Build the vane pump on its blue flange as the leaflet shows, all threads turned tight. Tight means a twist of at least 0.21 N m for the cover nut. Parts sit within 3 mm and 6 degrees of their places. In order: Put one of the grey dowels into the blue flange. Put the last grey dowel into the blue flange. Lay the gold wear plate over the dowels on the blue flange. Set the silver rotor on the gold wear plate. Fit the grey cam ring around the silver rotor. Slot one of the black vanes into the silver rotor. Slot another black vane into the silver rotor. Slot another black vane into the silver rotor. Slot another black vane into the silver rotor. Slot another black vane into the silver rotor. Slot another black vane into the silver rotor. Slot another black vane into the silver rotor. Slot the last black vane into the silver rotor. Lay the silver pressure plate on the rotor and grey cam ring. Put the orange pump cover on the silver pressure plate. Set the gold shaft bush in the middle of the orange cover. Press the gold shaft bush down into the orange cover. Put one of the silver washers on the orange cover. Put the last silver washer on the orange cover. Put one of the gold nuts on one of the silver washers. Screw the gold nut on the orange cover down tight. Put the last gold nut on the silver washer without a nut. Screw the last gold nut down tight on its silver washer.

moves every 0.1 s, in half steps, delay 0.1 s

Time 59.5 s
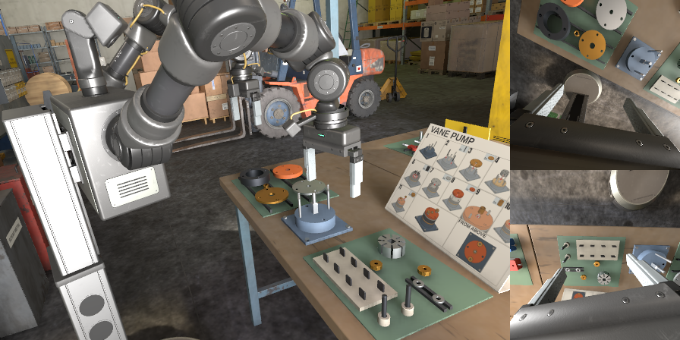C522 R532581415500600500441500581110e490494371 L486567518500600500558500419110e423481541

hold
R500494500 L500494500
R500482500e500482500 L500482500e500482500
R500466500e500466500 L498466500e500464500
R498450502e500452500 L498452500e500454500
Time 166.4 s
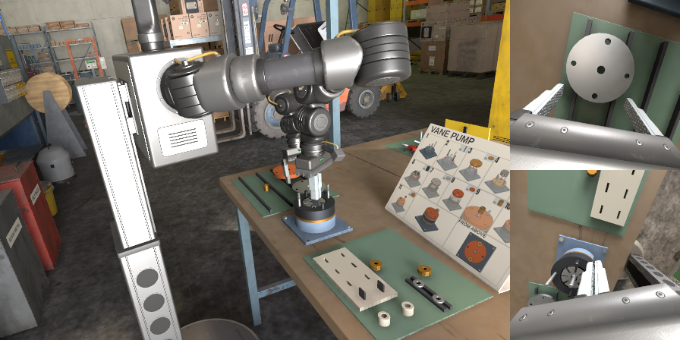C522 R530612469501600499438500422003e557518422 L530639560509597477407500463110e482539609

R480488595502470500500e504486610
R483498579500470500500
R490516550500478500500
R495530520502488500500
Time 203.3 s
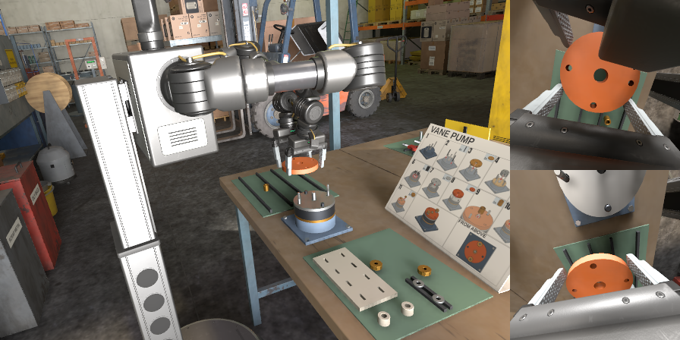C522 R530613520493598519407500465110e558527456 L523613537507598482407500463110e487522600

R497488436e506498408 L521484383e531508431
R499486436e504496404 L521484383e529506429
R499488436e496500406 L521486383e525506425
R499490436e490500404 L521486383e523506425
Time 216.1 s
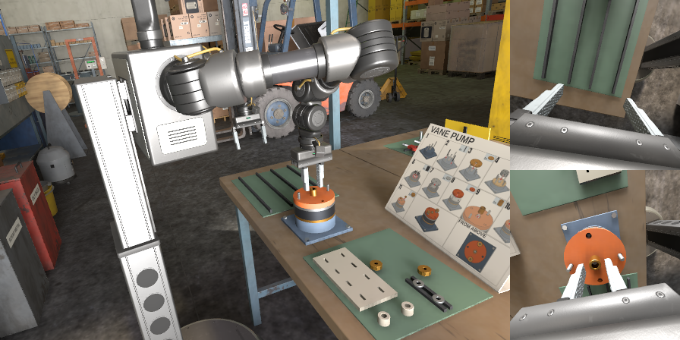C522 R531615489500600500407500463036e559517443 L483612597510597477407500463110e430521647

hold
R500500500500500500464
hold
hold
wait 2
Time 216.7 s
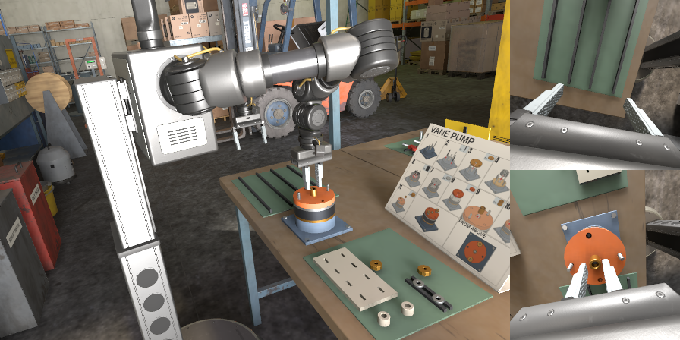C522 R531615489500600500407500463020e559517443 L483612597510597477407500463110e430521647

hold
hold
hold
R500504498
R500512498
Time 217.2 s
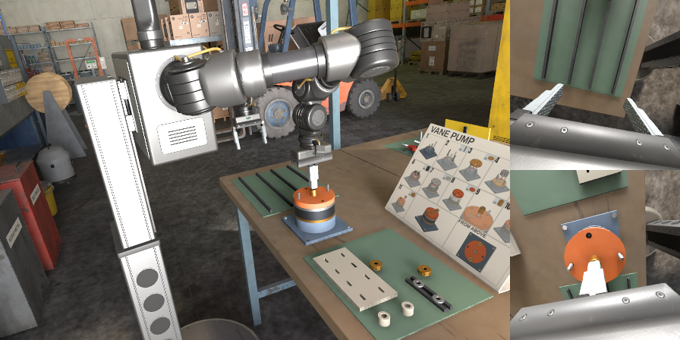C522 R531615489500600500407500463000e559517443 L483612597510597477407500463110e430521647

R500520500
R500524500
R500532500
R500534500
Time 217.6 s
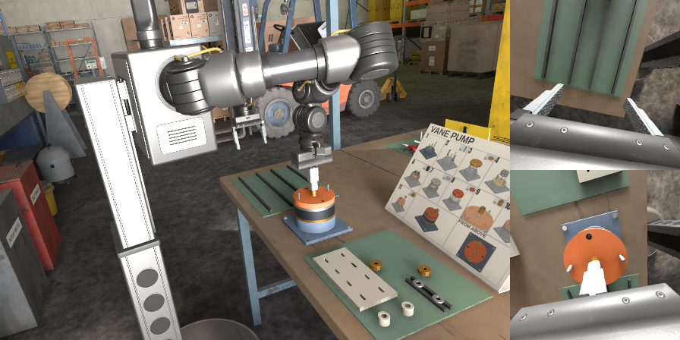C522 R531617488501600500407501463000e559519443 L483612597510597477407500463110e430521647

R500532500
hold
hold
hold
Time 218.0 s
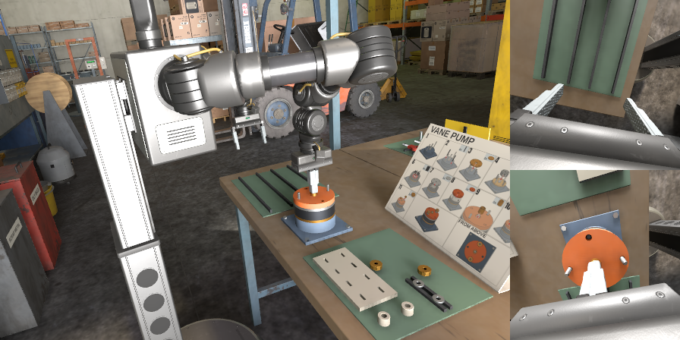C522 R531618488501600500407501463000e559521443 L482612597510597477407501463110e430521647

R500510500
R500494498
R504482492
R511474480e499470470
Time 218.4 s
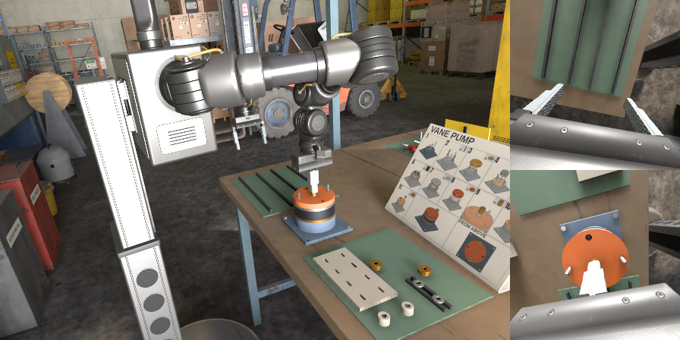C522 R532618488500600500407500463000e559520443 L483612597510597477407500463110e430522647

R526486451
R543502424500500500540
R558516404
R562522398
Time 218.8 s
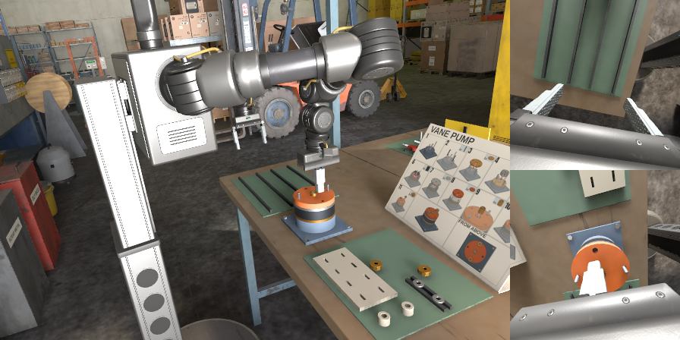C522 R537615480500600500407500463000e558517431 L482612598510597477407500463110e430521647

R562526398
R560526400e466512395
R558526400e462512402
R560526402e460522410
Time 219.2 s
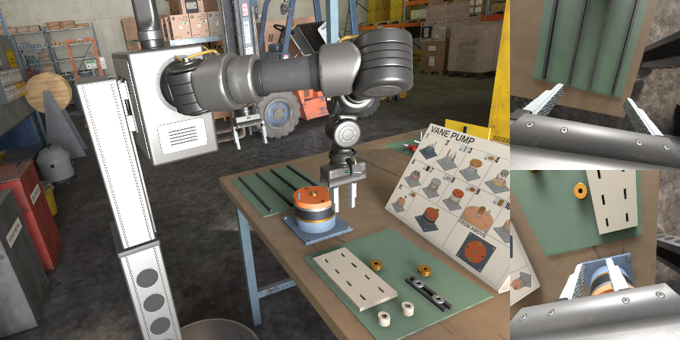C522 R549620459500600500407500463040e553521406 L483612597510597477407500463110e430521647

R560530400e459530418
R562532400
R560534400
R560532402
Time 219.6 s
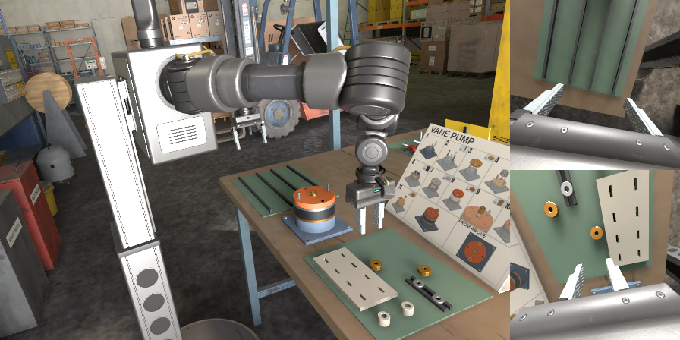C522 R563627436500600500407500463040e543526387 L483612597510597477407500463110e430521647

R560534404
R558536406
R549536418
R541536434
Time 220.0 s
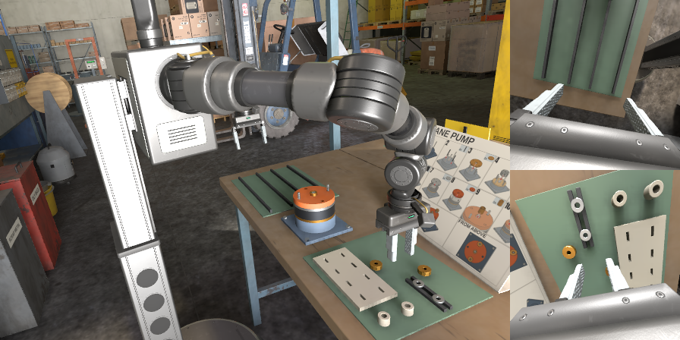C522 R573633419500600500407500463040e540529383 L483612597510597477407500463110e430521647

R523536463
R508532488
R500520502
hold
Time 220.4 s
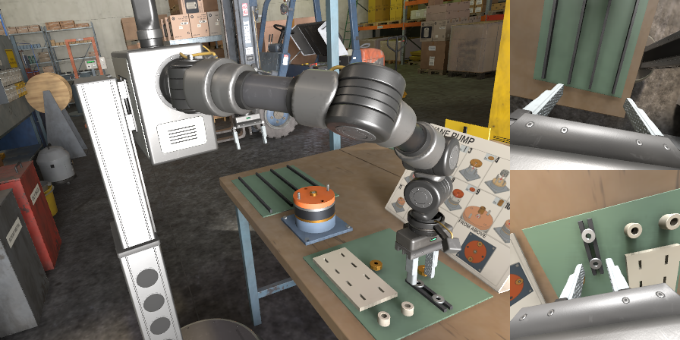C522 R579641410500600500407500463040e540532383 L483612597510597477407500463110e430521647

hold
hold
hold
R500504502
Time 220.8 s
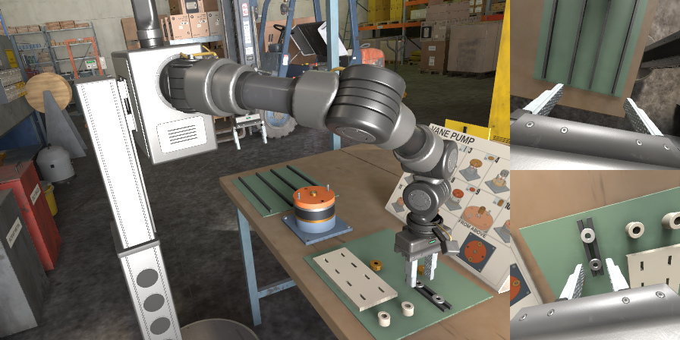C522 R579642410500600500407500463040e540533383 L483612597510597477407500463110e430521647

R498508502
R498512502
R498512502
hold
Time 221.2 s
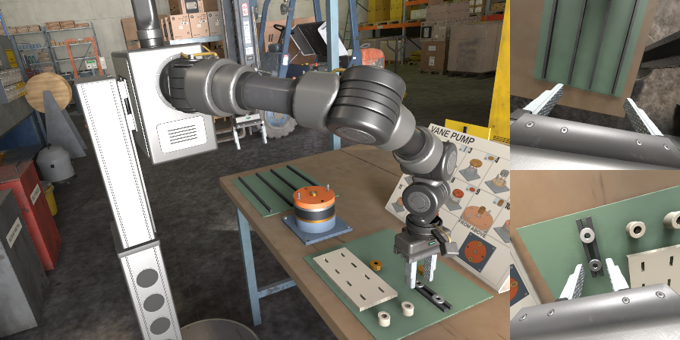C522 R579643411500600500407500463040e540533384 L483612597510597477407500463110e430521647

hold
hold
R500500500500500500460
hold
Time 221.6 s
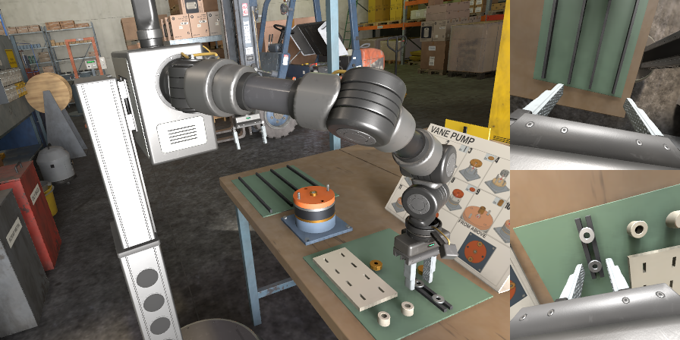C522 R579644411500600500407500463040e540534384 L483612597510597477407500463110e430521647

R500500500
hold
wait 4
R494488508e496502492
R485476517
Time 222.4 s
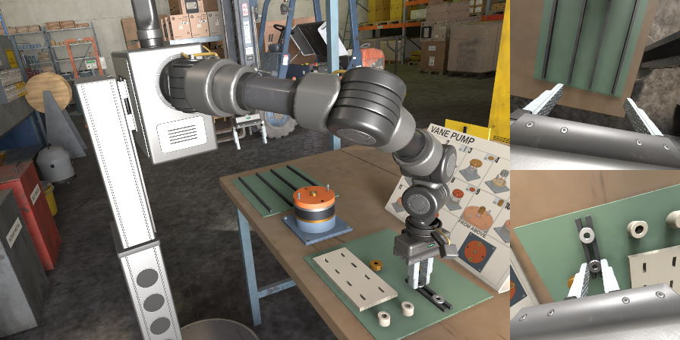C522 R579644411500600500407500463022e540534384 L483612597510597477407500463110e430521647

R466464539
R452456560
R439456576
R437458580
